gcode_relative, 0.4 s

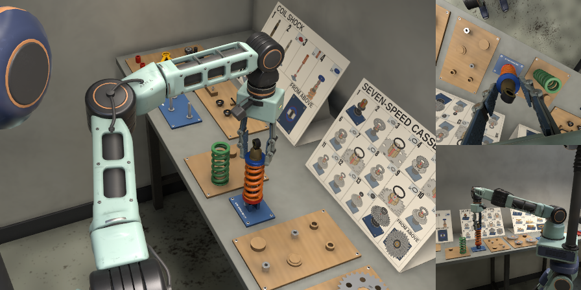R 609 -11 189, 0 0 -100, 4 100 0, 50. Base. Camera -369 -291 1053, 72 28 -64, 37 -93 1

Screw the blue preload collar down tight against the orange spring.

G91 G1 X-0.2 Y0.4 Z-0.1 A0.2 B-0.2 C-0.1 S62.4
